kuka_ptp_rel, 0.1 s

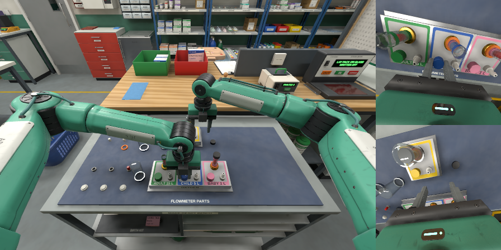R joints 86 22 -84 88 87 -94 66, 622 -56 126, -2 0 -100, -1 -100 0, 58. L joints 91 22 -101 118 -95 80 -84, 435 14 64, 1 -1 -100, 0 -100 1, 27. Torso joints 576. Base. Head 0 41. Camera 140 0 575, 75 0 -66, 0 -100 0

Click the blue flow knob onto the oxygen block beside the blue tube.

R: PTP_REL {A1 -0.03, A2 -0.03, A3 -0.01, A4 -0.14, A5 0.00, A6 0.02, A7 -0.10}
L: PTP_REL {A1 -0.43, A2 -0.08, A3 -0.34, A4 -0.30, A5 -0.51, A6 -0.28, A7 -0.12}
L: GRIP(15.8)
